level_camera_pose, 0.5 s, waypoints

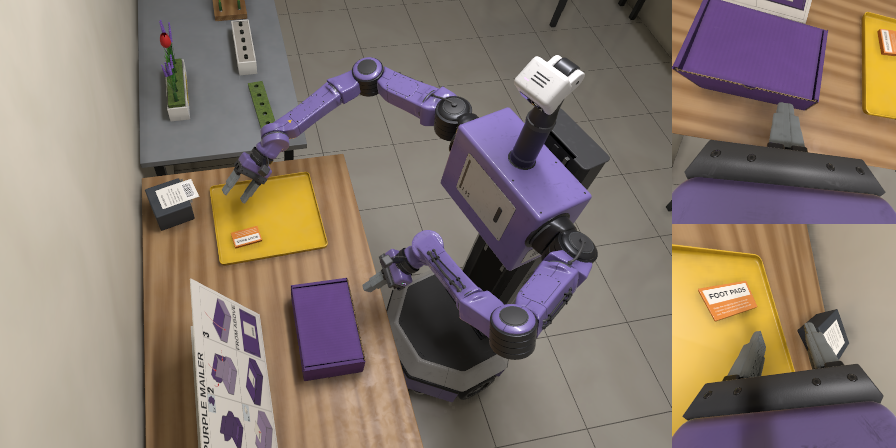R -237 1376 1033, -56 67 -49, -74 -67 -6, 56. L 155 1370 727, -65 74 -15, -23 0 97, 0. Base. Camera 2274, 4 83 56, 100 -5 0
R441844508444567451426433494056 L539843432435574485477500597000 B500500500

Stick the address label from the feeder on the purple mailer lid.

R440845507444567451426433494056 L538843431435575485477500597000 B527500514
